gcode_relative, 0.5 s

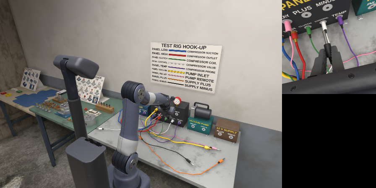R 563 -33 963, 51 0 -86, 0 -100 -1, 13. Base. Camera -466 -441 1643, 77 49 -41, 52 -85 -3

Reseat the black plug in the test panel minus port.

G91 G1 X46.4 Y-18.4 Z-23.3 A0.0 B0.2 C0.0 S0.0
